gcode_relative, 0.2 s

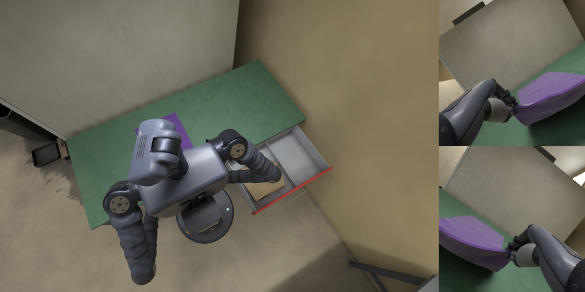R 258 -112 966, 60 12 -79, 79 7 61, 0, tips 17 43 125, 22 53 126, 3 50 125, -12 47 122, -27 49 109. L 254 181 967, 59 -17 -79, -79 9 -61, 0, tips 15 -40 125, 21 -53 126, 5 -51 127, -12 -47 122, -27 -49 110. Base. Camera -177 -26 2183, 33 -19 -92, -47 -88 1

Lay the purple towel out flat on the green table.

T1 G91 G1 X25.1 Y-0.6 Z15.2 A0.1 B3.7 C-0.4 S0.0
T2 G91 G1 X25.1 Y0.7 Z15.4 A0.3 B3.5 C-0.1 S0.0
